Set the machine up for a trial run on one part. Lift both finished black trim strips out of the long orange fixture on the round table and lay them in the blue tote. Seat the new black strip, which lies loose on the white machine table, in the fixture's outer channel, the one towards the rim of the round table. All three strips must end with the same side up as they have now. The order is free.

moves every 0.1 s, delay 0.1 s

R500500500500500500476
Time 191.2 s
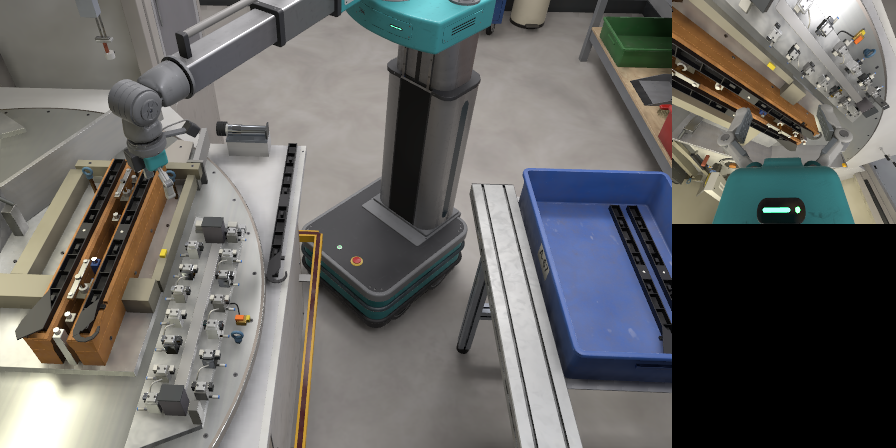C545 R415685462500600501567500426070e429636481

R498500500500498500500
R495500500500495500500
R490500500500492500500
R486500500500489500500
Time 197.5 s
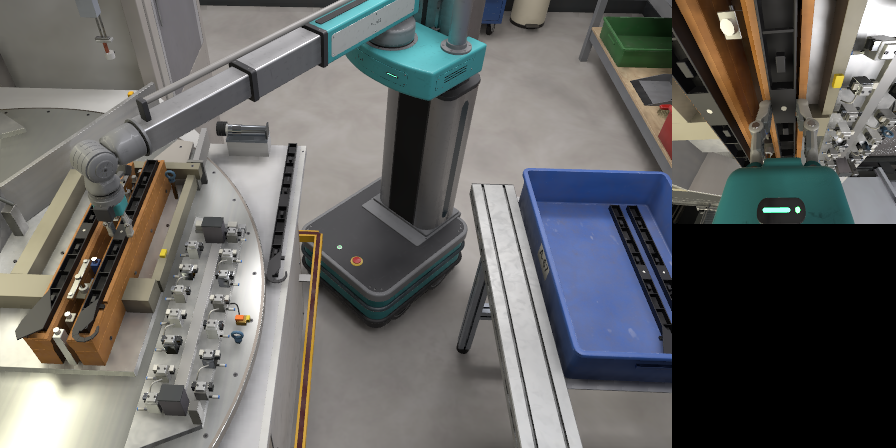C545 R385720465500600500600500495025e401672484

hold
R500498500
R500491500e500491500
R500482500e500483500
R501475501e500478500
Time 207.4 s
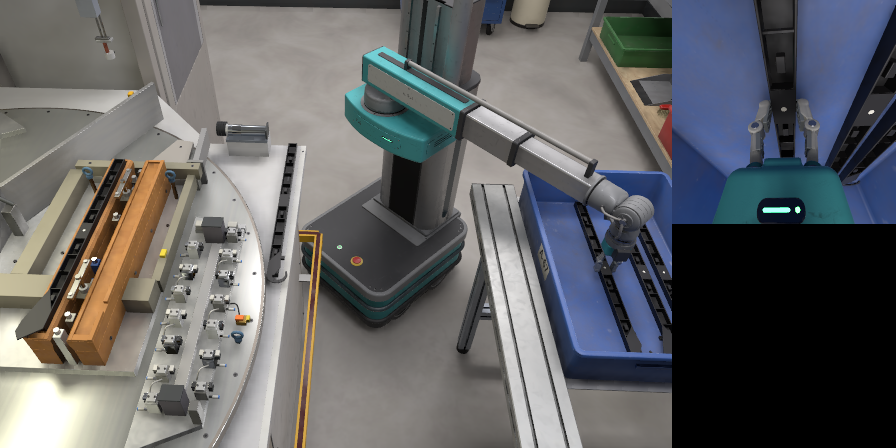C545 R674777486500600500600500495032e658728504

hold
hold
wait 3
R500499500
R500497500
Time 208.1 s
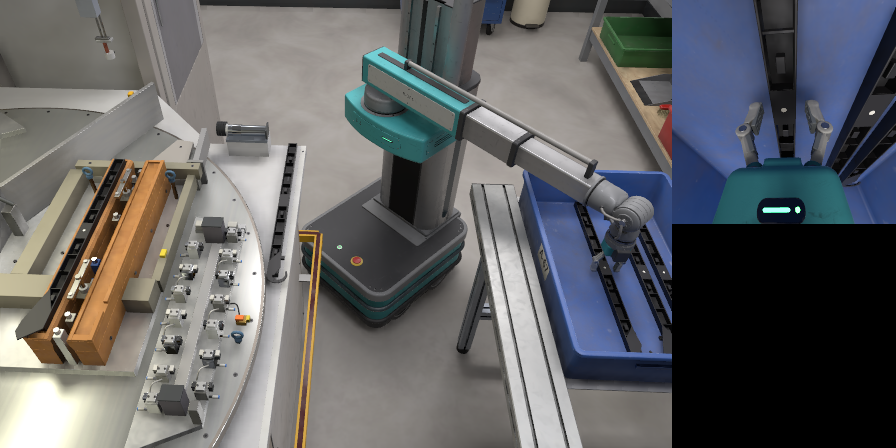C545 R674777486500600500600500495046e658728504

R500493500e500493501
R500488500e500489501
R500484500e500484501
R500480500e500481501
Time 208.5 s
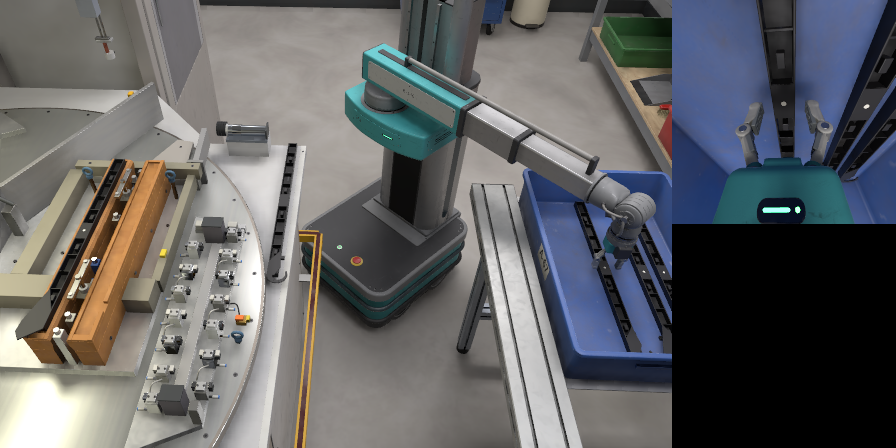C545 R674773486500600500600500495046e658724504

R500476500e500479501
R500472500e500477501
R500470500e500477501
R500470500e499478501
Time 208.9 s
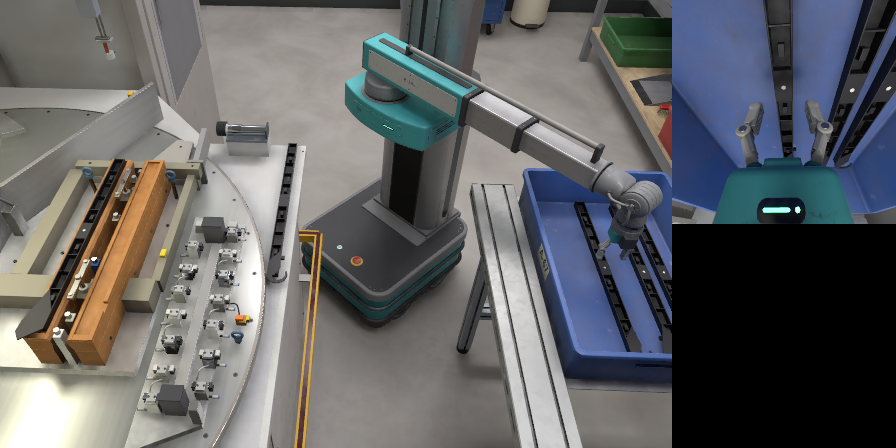C545 R674764486500600500600500495046e658717504

R499471500e499478501
R499470500e499478501
R500471500e500478501
R500471500e500478501
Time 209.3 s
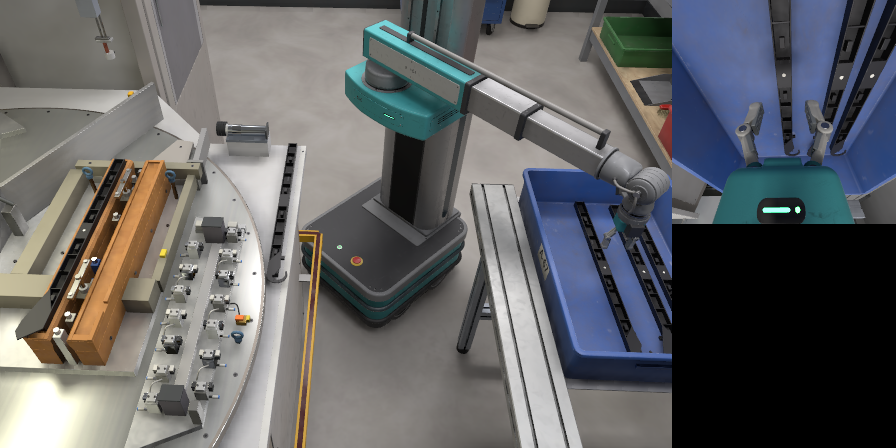C545 R674754486500600500600500495046e658707504

R500471500e500478501
R500471500e500478501
R500471500e500478501
R500471500e500478501
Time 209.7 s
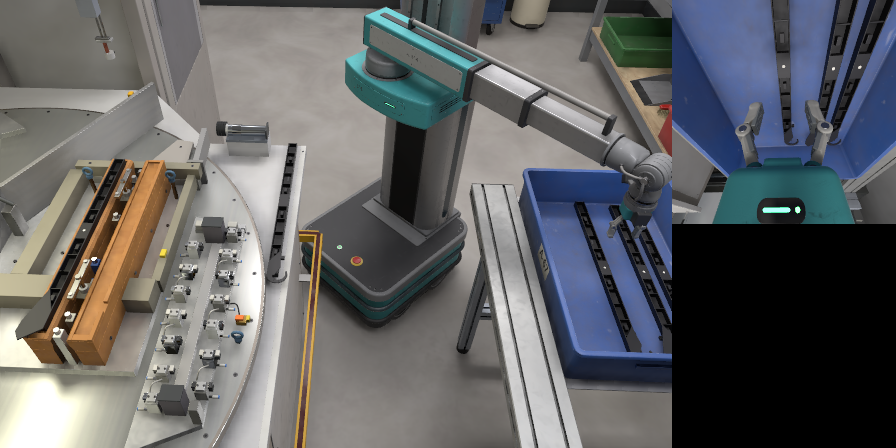C545 R674743486500600500600500495046e658694504

R500471500e500478501
R500471500e500478501
R500472500e500478501
R500471500e500478501
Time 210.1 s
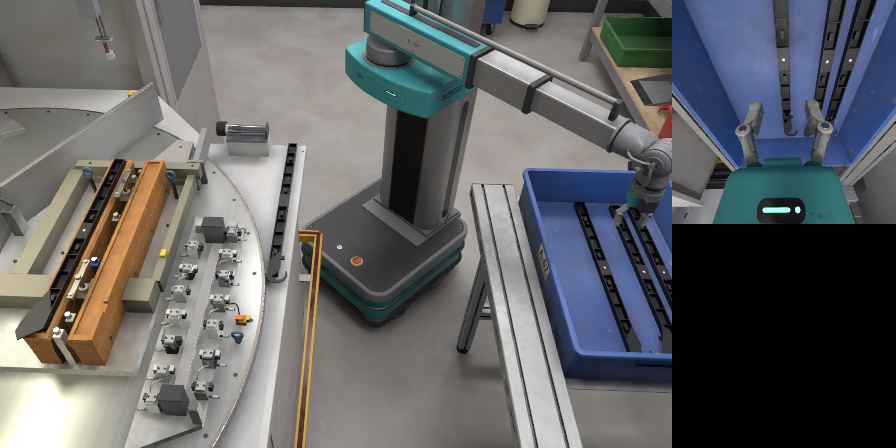C545 R674733486500600500600500495046e658684504

R500470500e500478501
R500470500e500478501
R500471500e500478501
R500471500e500478501
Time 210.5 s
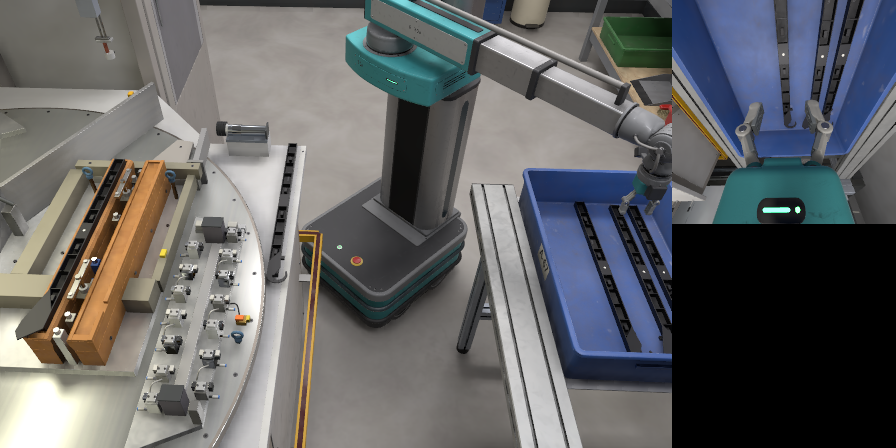C545 R674724486500600500600500495046e658677504

R499471500e500478501
R499471500e499478501
R500473500e500478501
R500477500e500478501
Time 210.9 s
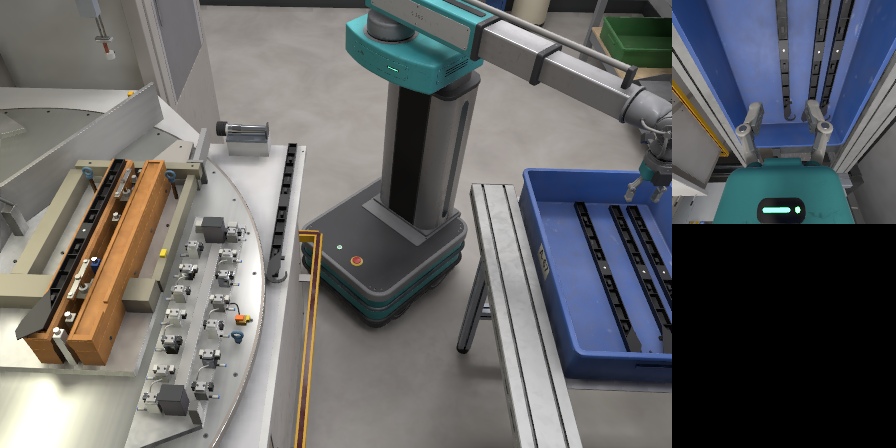C545 R674714486500600500600500495046e658667504

R500483500e500483501
R500490500e500490501
R500496500e500496501
hold
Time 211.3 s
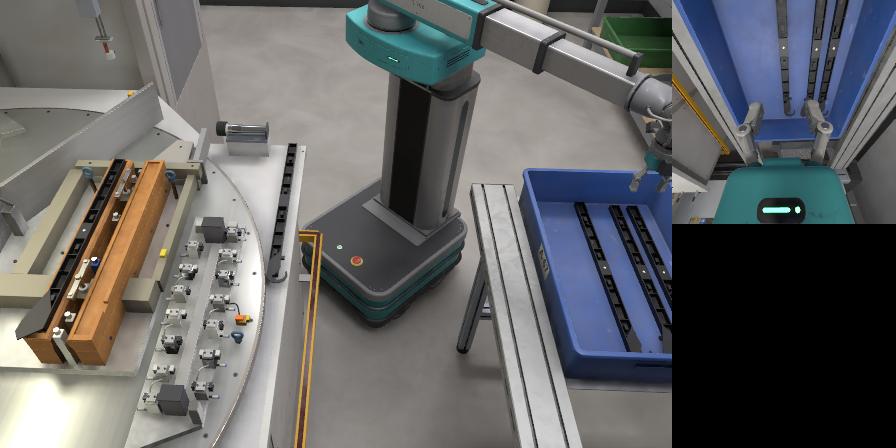C545 R674708486500600500600500495046e658659504

hold
R488500499
R475500498
R459499498
R448500497
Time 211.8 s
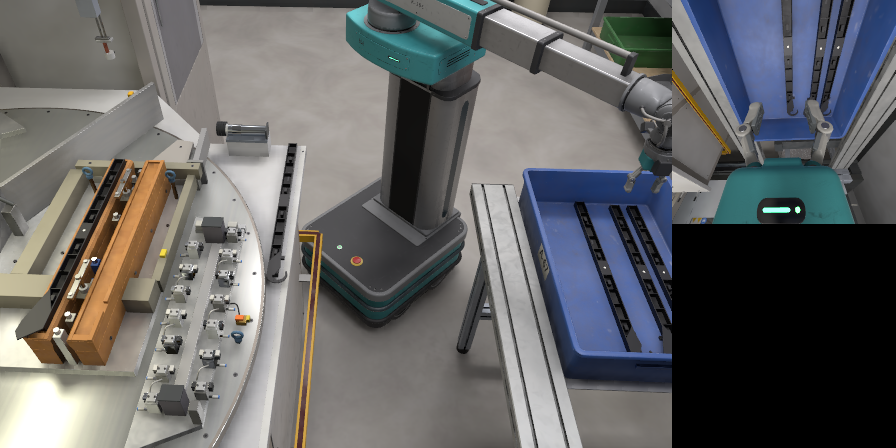C545 R669708486500600500600500495046e654659504

R438500496
R432500495
R430500496
R430500496
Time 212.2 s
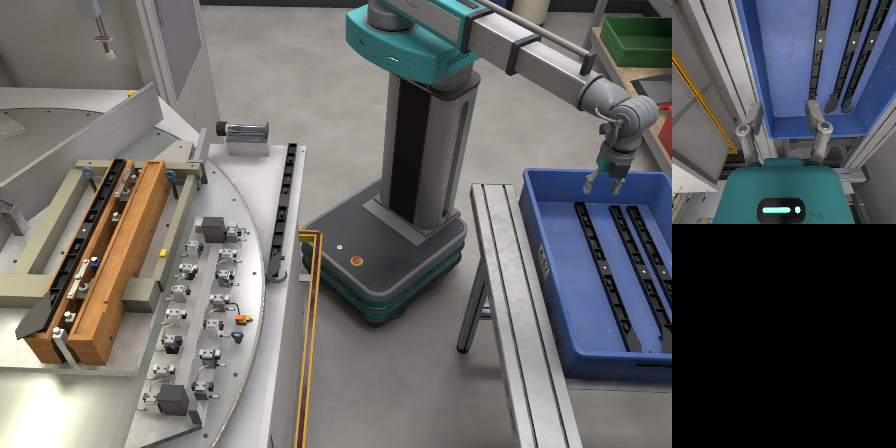C545 R640708484500600500600500495046e623659504

R430500496
R429500495
R429500495
R430500495499500501500
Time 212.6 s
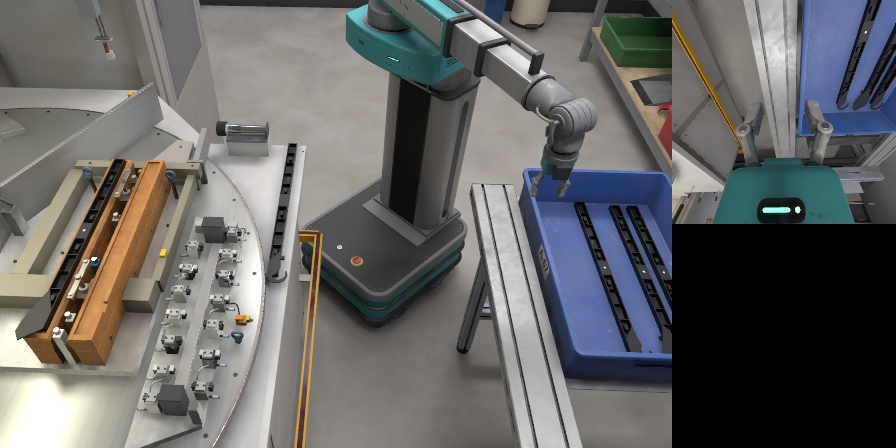C545 R614708482501600501600499495046e603659504

R430500496
R430500496
R430500495
R430500495
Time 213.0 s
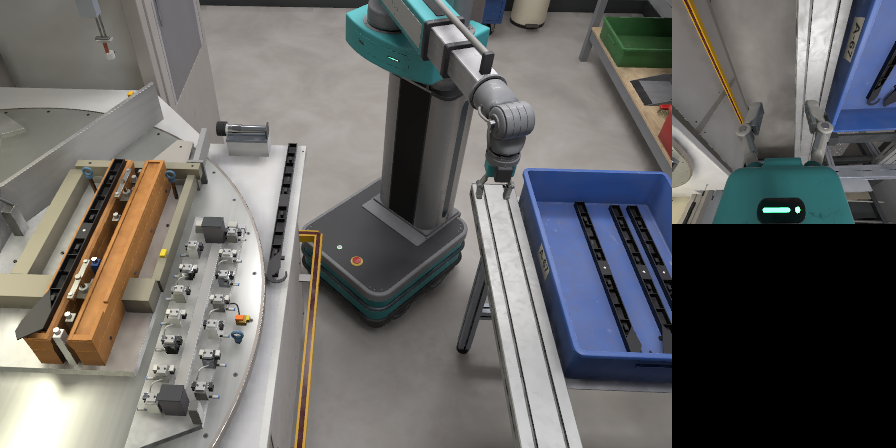C545 R584708480500600500600500495046e577659504

R430500495
R430500496
R429500495
R429500495
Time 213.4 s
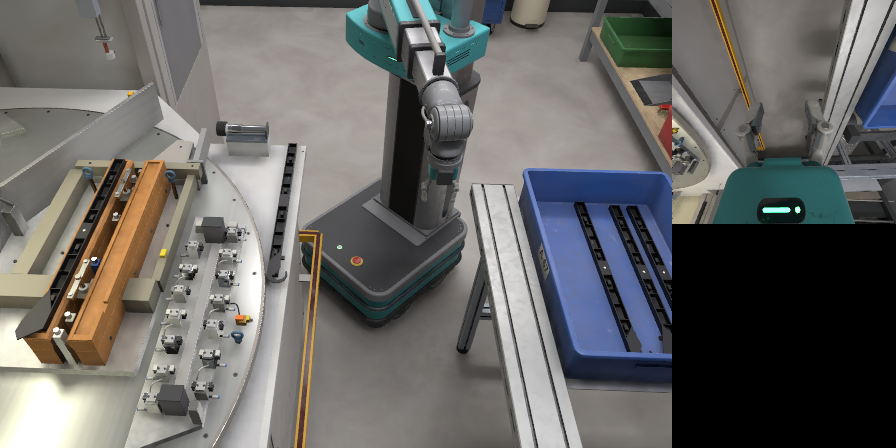C545 R550708478501600500600499495046e545659503

R429500495
R429500495
R429500495
R430500495
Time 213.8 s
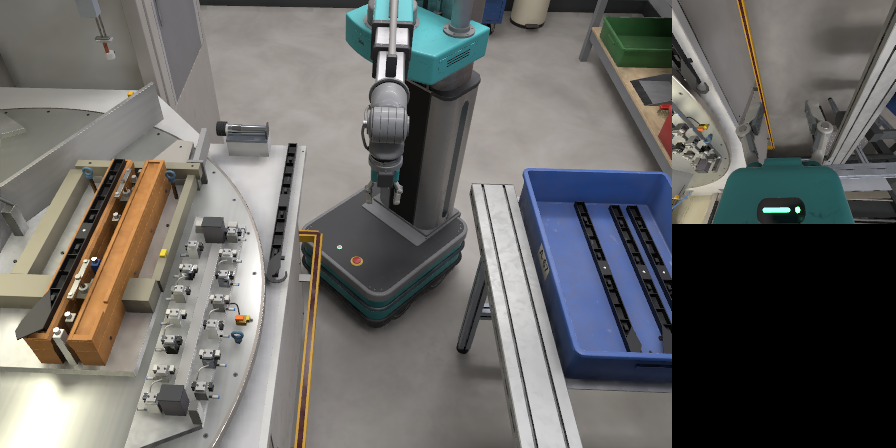C545 R520708477501600500600499495046e519659501

R430500495
R430500494
R429500494
R429500495
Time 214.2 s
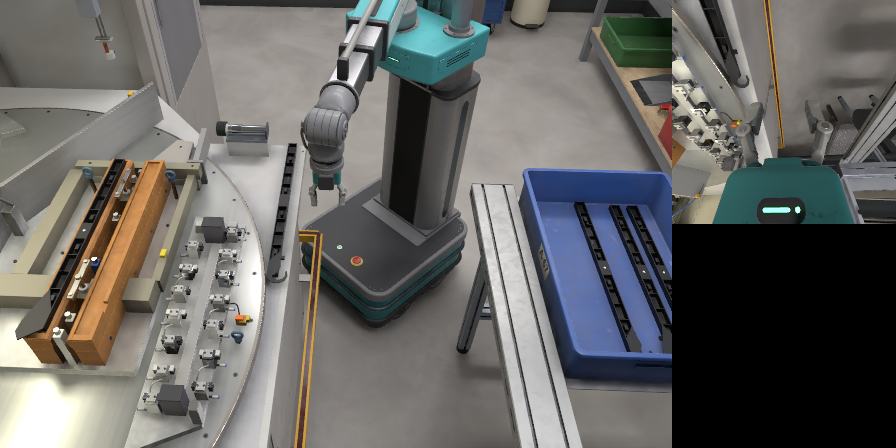C545 R493708475501600500600499495046e500659499

R430500495
R429500495
R429500495
R430500495
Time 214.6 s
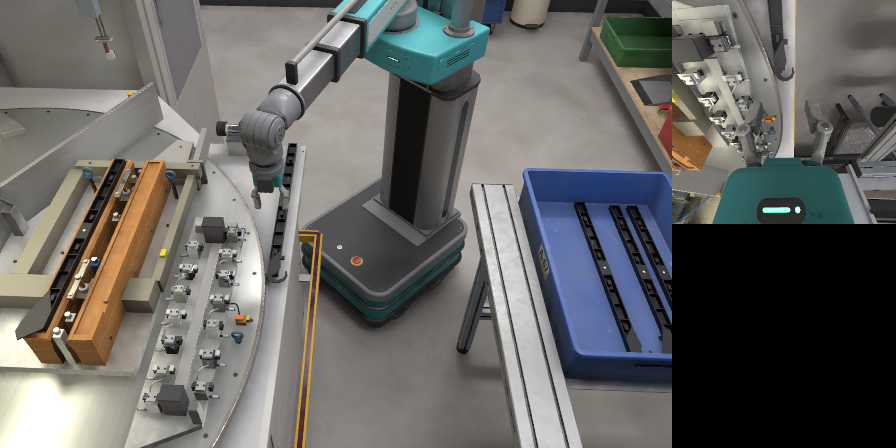C545 R463708473501600500600499495046e473659495

R430500495500500501500
R430500495
R429500495
R430500495
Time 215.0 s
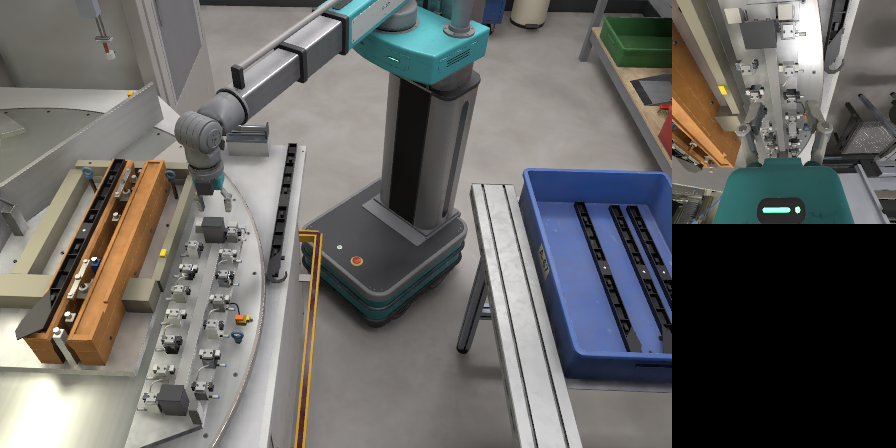C545 R433708471501600500600499495046e446659492

R430500495
R430500495
R430500496
R431500496
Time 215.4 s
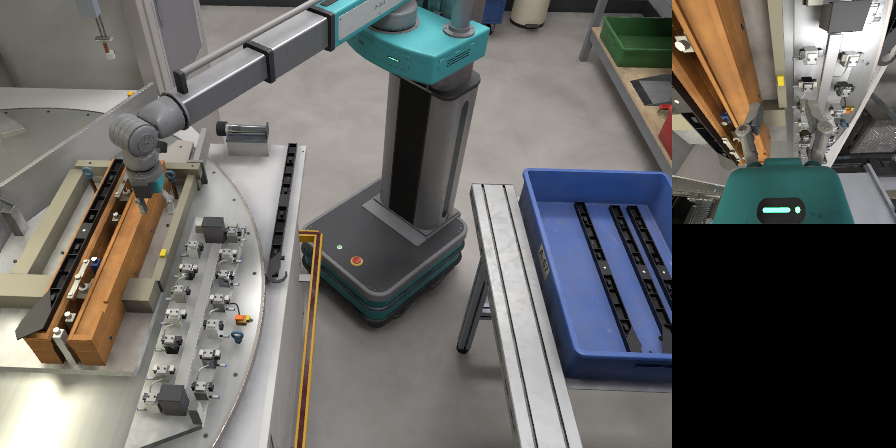C545 R403708469501600500600499495046e418659488

R436500496
R445500496
R456499497
R465500499
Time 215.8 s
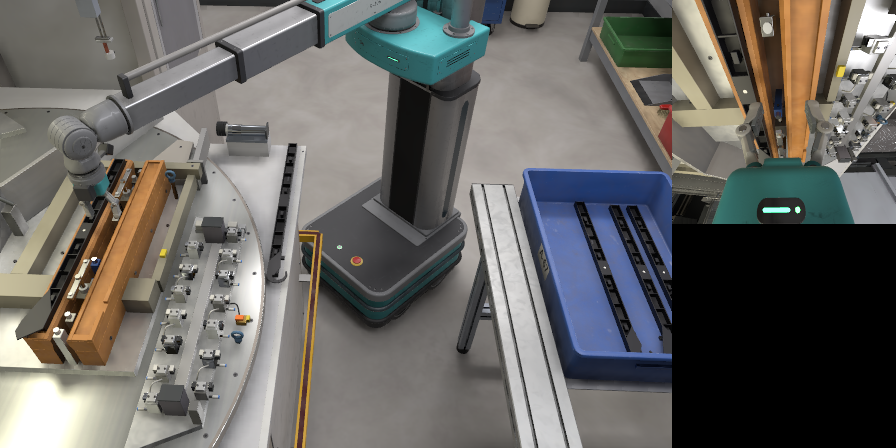C545 R376708467501600500600499495046e392659485

R478500499
R487499499
R494499500
R497500500
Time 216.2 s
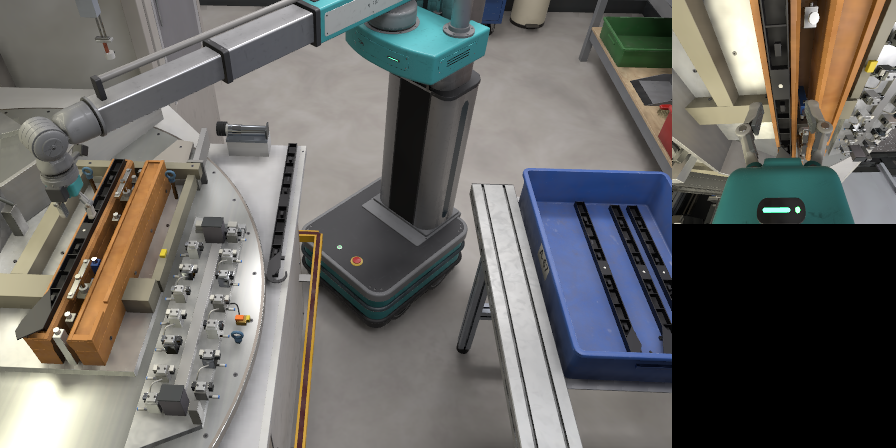C545 R365708466500600500600500495046e382659484

hold
R500500500
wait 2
R500502500
R500509500e501509500
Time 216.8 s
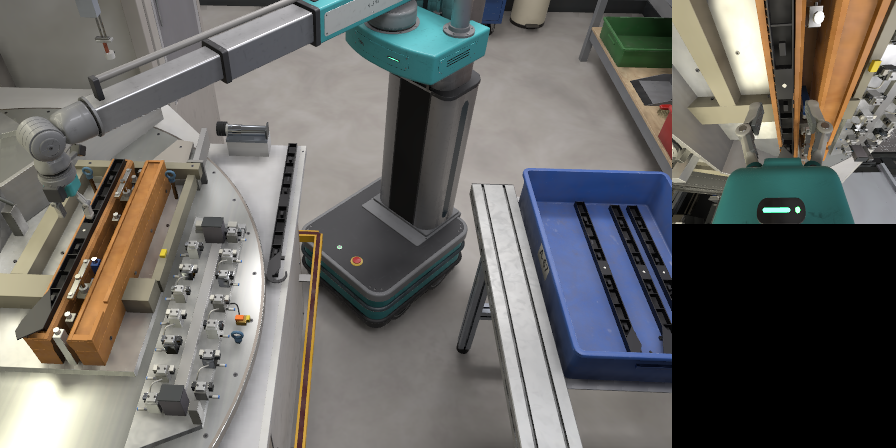C545 R364708466500600500600500495046e381659484

R500517500e501517500
R500523500e501521500
R500524500e501522500
R501521500e501522500
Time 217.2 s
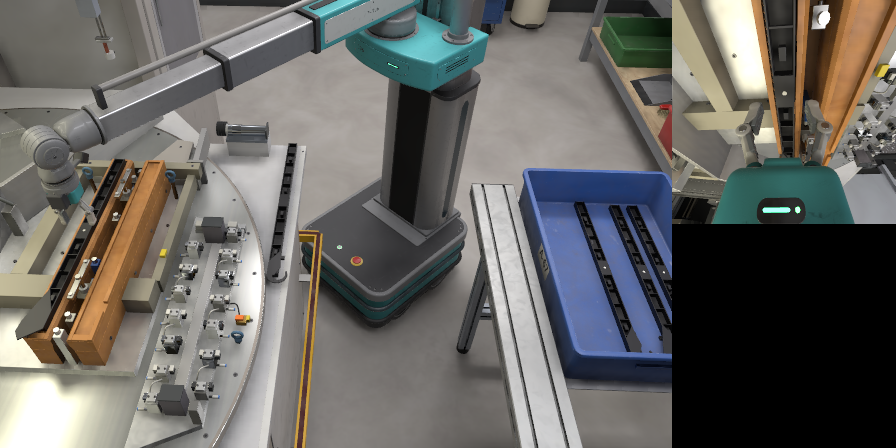C545 R364714466500600500600500495046e381665484

R500514500e501514500
hold
R500500501
hold
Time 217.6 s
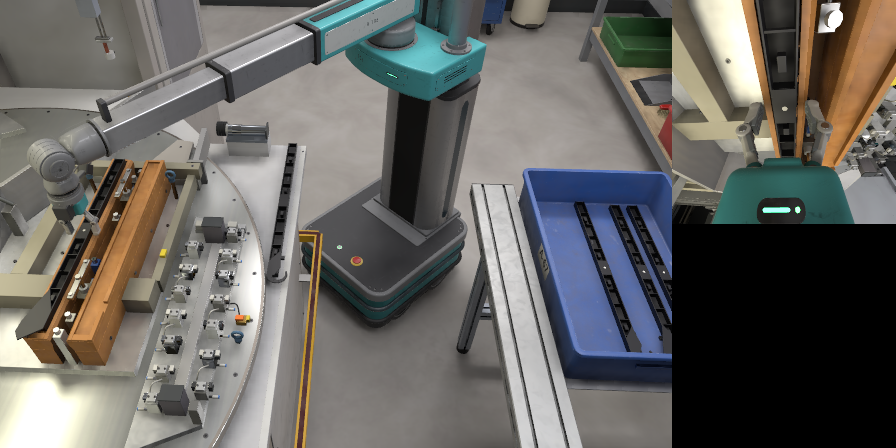C545 R364721466500600500600500495046e381672484

hold
hold
R500500500500500500460
R500500500500500500460
R500500500500500500460
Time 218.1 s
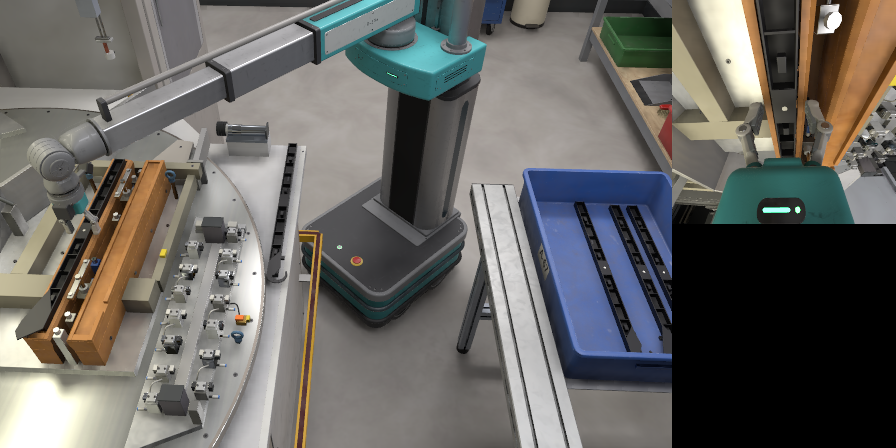C545 R364720466500600500600500495046e381671484

R500500500500500500460
hold
hold
hold
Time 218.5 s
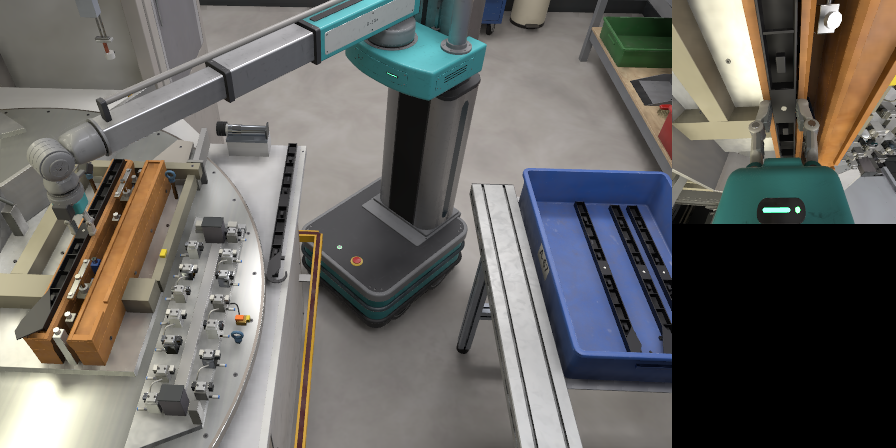C545 R364720466500600500600500495026e381671484

hold
hold
hold
R500498500
R500493500e501493500
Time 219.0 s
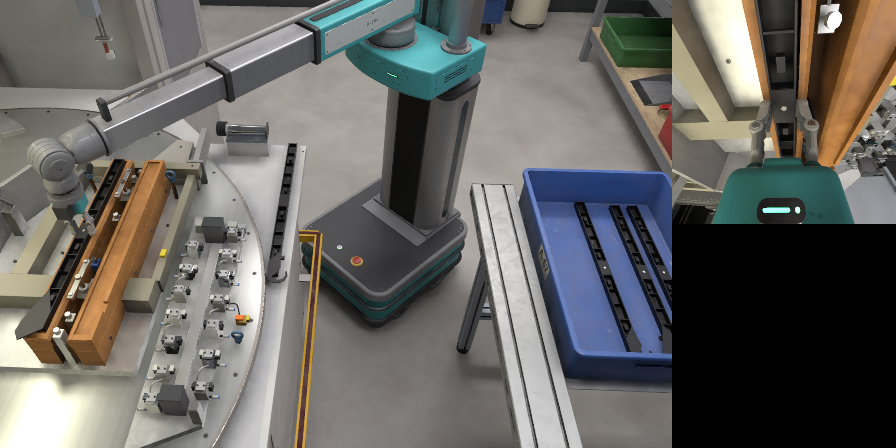C545 R364720466500600500600500495025e381671484

R501484500e501485500
R501477501e501479500
R500474501e501477500
R500477500e500477500
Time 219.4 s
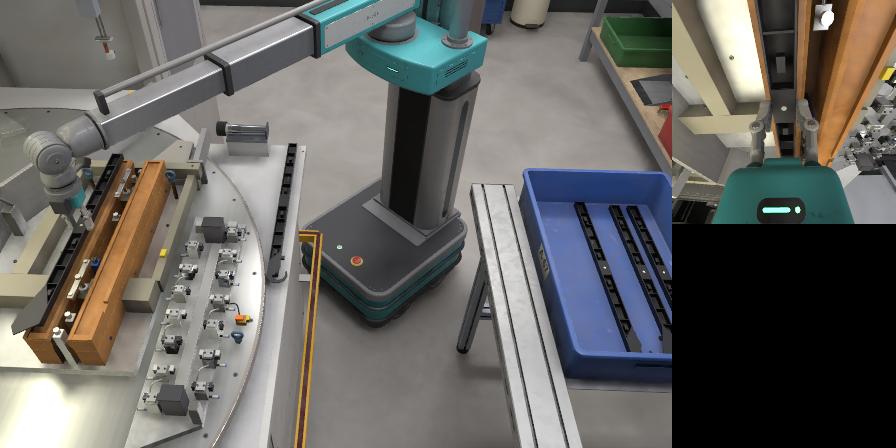C545 R364715466500600500600500495025e381666484

R500483500e500484500
hold
hold
hold
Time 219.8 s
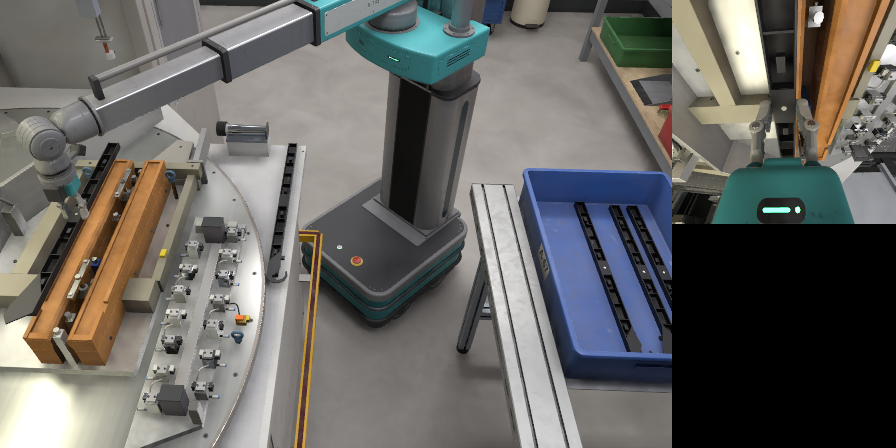C545 R364708466500600500600500495025e381659484

hold
R502499500
R512499501
R524499502
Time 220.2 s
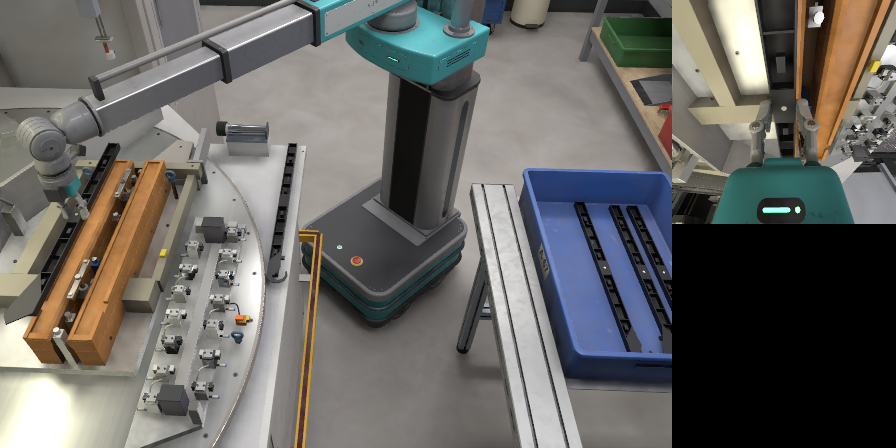C545 R364708466500600500600500495025e381659484

R540499503
R551499504
R562500504
R567499504
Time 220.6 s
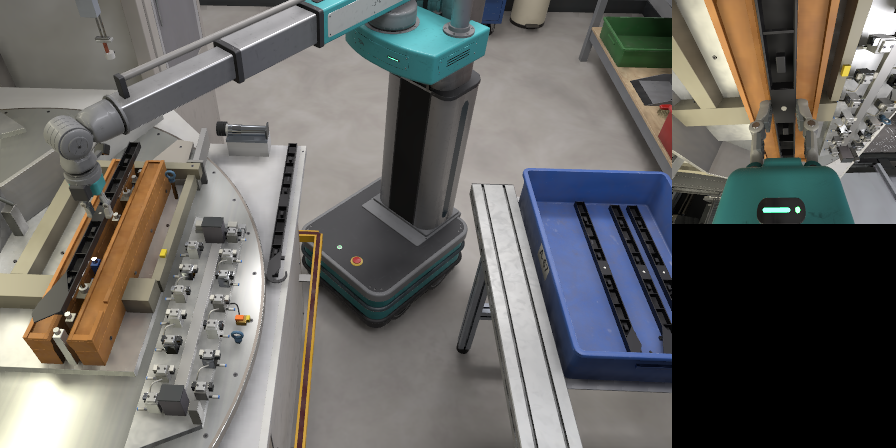C545 R379708467500600500600500495025e396659486

R569500504
R569500505
R569499505
R570499505
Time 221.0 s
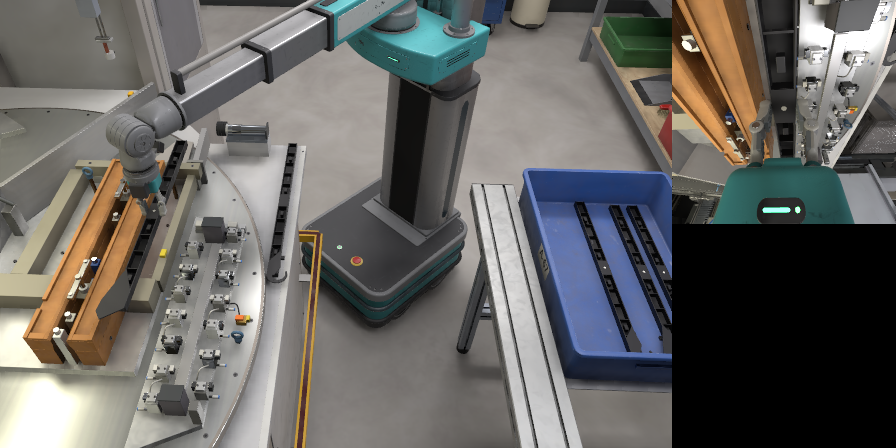C545 R412708470500600500600500495025e430659490

R570500504
R569500504
R568500504
R569500505
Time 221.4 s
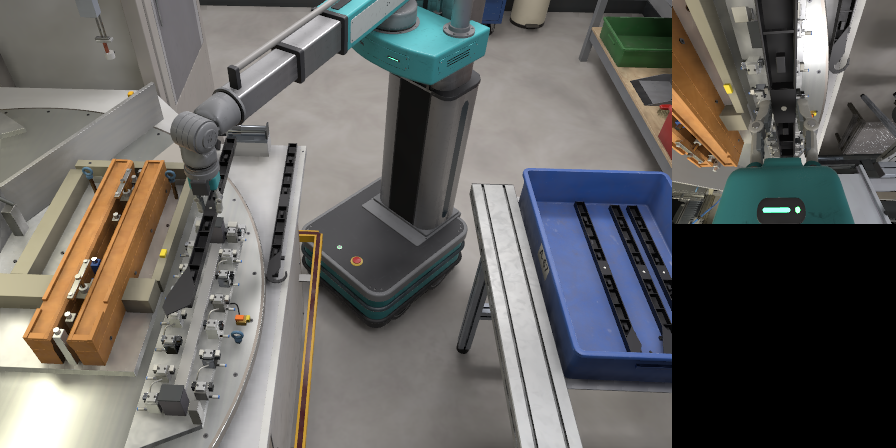C545 R438708471500600500600500495025e451659492

R569500505
R569500505
R569500504
R570500504
